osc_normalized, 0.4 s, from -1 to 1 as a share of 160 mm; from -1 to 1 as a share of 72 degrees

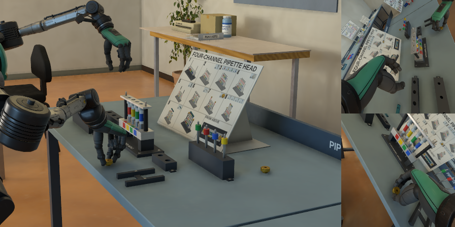R 417 -166 22, 1 0 -100, 86 51 1, 19, tips 14 28 125, 24 61 126, 6 64 125, -10 41 61, -22 40 56. L 579 206 221, 0 0 -100, -51 86 0, 33, tips 15 -23 125, 23 -71 125, 6 -71 126, -10 -40 66, -21 -39 60. Base. Camera -67 -1651 548, 41 88 -24, 91 -42 0

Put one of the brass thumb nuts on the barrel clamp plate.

[-0.003, -0.001, 0.258, 0.000, 0.000, 0.000, 0.91, 0.000, 0.000, 0.000, 0.000, 0.000, 0.000, 0.000, 0.000, 0.000, 0.000, 0.000, 0.000, 0.000, 0.000, 0.000, 0.000, 0.000, 0.000, 0.000, 0.000, 0.000, 0.30, 0.000, 0.000, 0.000, 0.000, 0.000, 0.000, 0.000, 0.000, 0.000, 0.000, 0.000, 0.000, 0.000, 0.000, 0.000, 0.000, 0.000, 0.000]
